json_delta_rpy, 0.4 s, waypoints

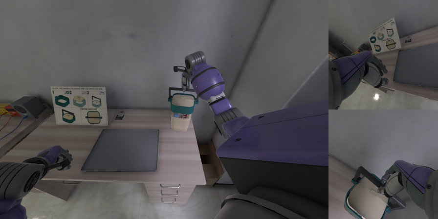R 520 -507 331, 1 -1 -100, 78 -62 1, 9, tips 16 32 124, 20 58 125, 4 56 125, -13 53 122. L 491 143 221, 13 -3 -99, -99 1 -13, 13, tips 15 -33 124, 24 -61 125, 6 -61 125, -10 -40 66. Base. Head -36 40. Camera 99 -50 672, 62 -45 -64, -59 -81 0

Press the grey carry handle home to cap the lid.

{"right": {"position": {"x": -2.0, "y": 0.8, "z": -29.9}, "rotation": {"roll": 0.5, "pitch": -1.1, "yaw": 0.0}, "grip": 0.00, "thumb": {"thumb_x": 0.8, "thumb_y": 38.1, "thumb_z": -19.0}, "index": {"index_x": -0.7, "index_y": -23.8, "index_z": -11.3}, "middle": {"middle_x": 1.4, "middle_y": -10.2, "middle_z": -5.7}, "ring": {"ring_x": 0.5, "ring_y": -5.6, "ring_z": -2.3}}, "left": {"position": {"x": -0.1, "y": 0.1, "z": -0.1}, "grip": 0.14, "thumb": {"thumb_x": -0.1, "thumb_y": -0.2, "thumb_z": 0.0}, "index": {"index_x": -0.1, "index_y": -0.7, "index_z": -0.1}, "ring": {"ring_x": 0.0, "ring_y": -0.2, "ring_z": -0.1}}}
